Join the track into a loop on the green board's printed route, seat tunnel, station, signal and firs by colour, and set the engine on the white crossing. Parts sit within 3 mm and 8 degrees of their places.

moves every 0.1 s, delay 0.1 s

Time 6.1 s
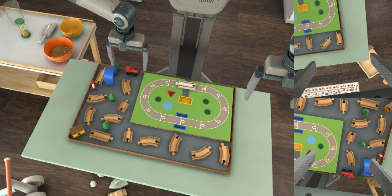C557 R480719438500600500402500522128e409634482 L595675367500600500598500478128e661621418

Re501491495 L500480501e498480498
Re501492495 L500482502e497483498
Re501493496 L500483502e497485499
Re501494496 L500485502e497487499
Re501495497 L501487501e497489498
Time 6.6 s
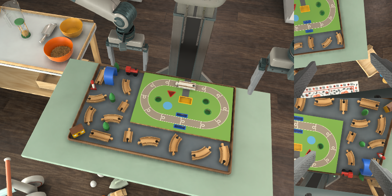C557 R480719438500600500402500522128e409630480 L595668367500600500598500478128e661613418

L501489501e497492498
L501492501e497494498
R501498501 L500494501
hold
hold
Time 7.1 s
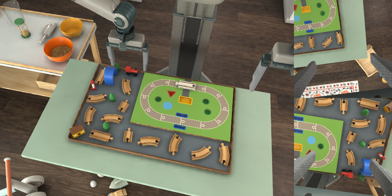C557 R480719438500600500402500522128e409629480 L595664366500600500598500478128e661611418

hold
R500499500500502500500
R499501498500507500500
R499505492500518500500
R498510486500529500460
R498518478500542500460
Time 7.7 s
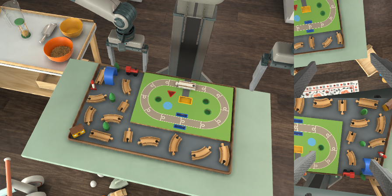C557 R480720436500600500406500533128e410630478 L595664367500600500598500478128e661611418

R497526473500552500460e510515482
R497536470500558500467e512520479
R497546470499560500500e512526479
R497556469499561501500e513536478 L501499502
R496563469499561501500e516541478 Le498502499
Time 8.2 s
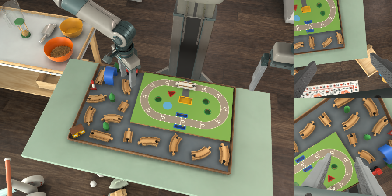C557 R479733424500600501455499589056e414639471 L595664366500600500598500478128e662610418

R496570469499561500500e519545477
R496572469499561500500e521550479
R496573469499561500500e523550480
R497571469499562500500
R497566469498561501500
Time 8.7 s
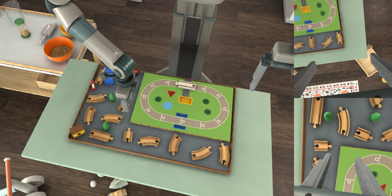C557 R477763411500600501541499591056e423659462 L595664366500600500598500478128e662610418

R497558469498561501500
R497548469499561501500
R496539469499560500500
R497528472499554500500
R497519476498546500500
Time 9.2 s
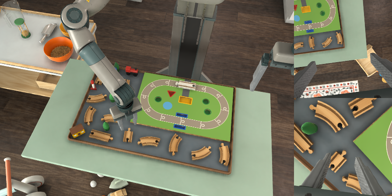C557 R476785398500600501596499527056e434676457 L595664366500600500598500478128e662610418

R498510484498533501500
R498505490499520501500
hold
hold
R500499501499501500500
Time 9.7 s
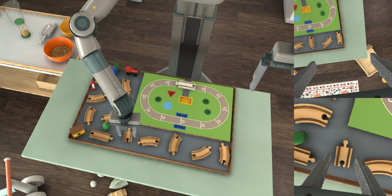C557 R475789392500600500599500489056e438679456 L595664367500600500598500478128e662610418

hold
hold
R500499501500500500500
R500501502
R500505502
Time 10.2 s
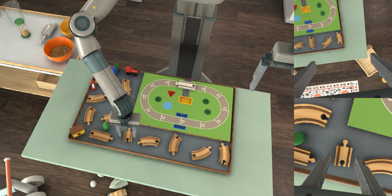C557 R475789392500600500599500489056e437679456 L595664367500600500598501478128e662610418

R500510503
R500515502
R500516501e511509496
R500512501
R501507501
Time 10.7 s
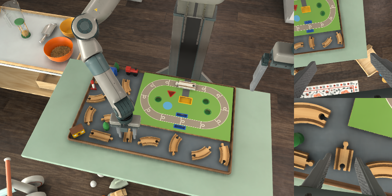C557 R475795392500600500599500489056e440682455 L595664367500600500598500478128e662610418

hold
R500500501500500500460
R500499501500500500460
R500499501500500500461
hold
R501497502500499500500
R502492505500498500500
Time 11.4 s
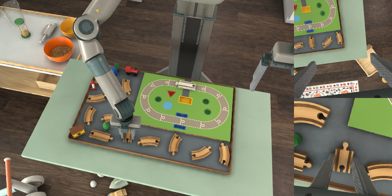C557 R475796392500600500599500489039e440682455 L595664367500600500598501478128e662610418

R508483512500494500500
R516472522500489500500
R528468535500481500500
R537473548500475500500
R544483557501470500500
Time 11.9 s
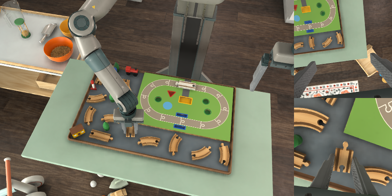C557 R481788400499600499600501504039e434676457 L595664366500600500598501478128e662610418

R547491562501467500500
R549496564501466499500e503499497
R550498564501466499500
R550499564501466499500
R550499564501466500500
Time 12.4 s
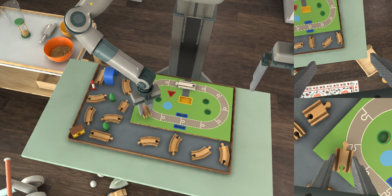C557 R501785425500600499587500549039e435675456 L595664367500600500598501478128e662610418

R550500565501466500500e524511485
R550499564501466500500e530512482
R549500564501466500500e536514481
R548500563501467500500e541517481
R545504558500469499500e543519483
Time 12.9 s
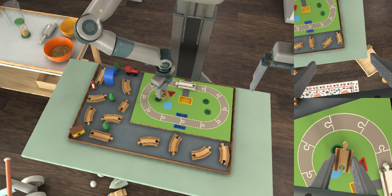C557 R521785452500600500553500585039e447681450 L595664366500600500598501478128e662610418

R539509550500473499500
R529512538500480500500
R518511525501487500500
R509507514
hold
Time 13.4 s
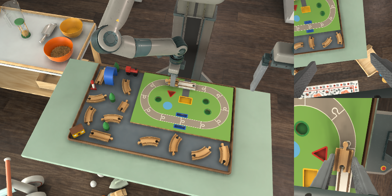C557 R535788469500600500524500597039e461689447 L595664367499600500598501478128e662610418

hold
hold
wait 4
R499499502
hold
hold
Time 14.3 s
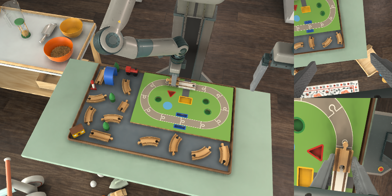C557 R535789470500600501523499597039e461689447 L595664366499600500598501478128e662610418

hold
R499501501499499500500
R499502500
R499504500
R499505500
hold
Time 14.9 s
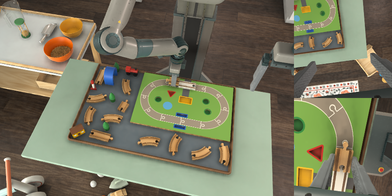C557 R535790470500600500522500598039e461690447 L595664366499600500598501478128e662610418

hold
hold
hold
R500504501
R500507501
R500508501
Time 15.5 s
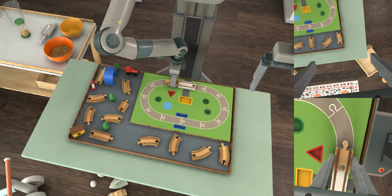C557 R535792470500600500522500598039e461691448 L595664366499600500598501478128e662610418

R499505501500501500513
hold
hold
hold
R500499501
R500495501
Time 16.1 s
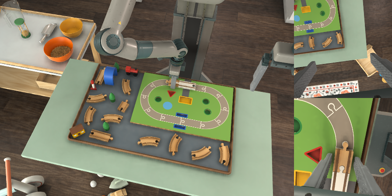C557 R535793470500600500523500597052e461692448 L595664366499600500598501478128e662610418

R500490500
R498483496
R495479489499499500500e495478491
R489482474
R483489460500498500504
